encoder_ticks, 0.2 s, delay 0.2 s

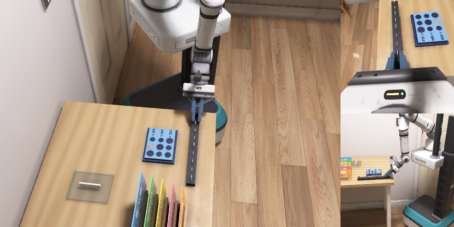R joints -84 54 132 -152 52 4, 189 473 38, 43 59 -69, 81 -59 0, 12. Torso joints 541. Base. Camera 699 1153 1123, -32 -54 -78, -86 51 0
1087,2667,3550,318,2641,2094,12,541,0,0,2048

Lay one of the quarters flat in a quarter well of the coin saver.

1090,2666,3552,314,2642,2094,10,541,0,0,2048
